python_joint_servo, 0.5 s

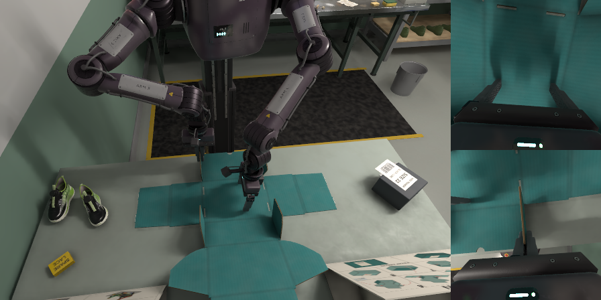R joints 61 53 -97 123 -71 -38 166, 327 -185 62, 14 -3 -99, -20 -98 0, 3. L joints 77 -6 -119 54 -53 10 56, 500 -70 16, -2 -15 -99, -99 16 0, 103. Torso joints 872. Base. Camera 974 -271 839, -63 18 -75, 28 96 -1
right.servo_j([1.066, 0.930, -1.685, 2.139, -1.237, -0.670, 2.899])
right.gripper.move(0.003)
left.servo_j([1.345, -0.102, -2.072, 0.941, -0.925, 0.168, 0.975])
left.gripper.move(0.103)
torso.move(0.872)
base.move(0.000, 0.000, 0.000)

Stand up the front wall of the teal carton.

right.servo_j([1.157, 0.927, -1.639, 2.050, -1.248, -0.606, 2.823])
right.gripper.move(0.019)
left.servo_j([1.325, -0.104, -2.081, 0.932, -0.905, 0.161, 0.967])
left.gripper.move(0.104)
